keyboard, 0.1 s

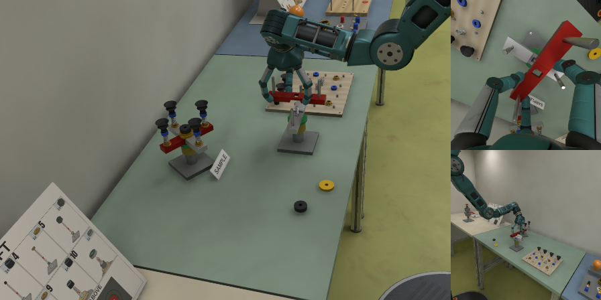R 85 714 1213, 2 100 6, -27 6 -96, 64, tips 0 -12 154, 51 30 153, -43 25 152. Base. Camera 877, -7 59 81, 99 12 0

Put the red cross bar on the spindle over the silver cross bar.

> f6 x15
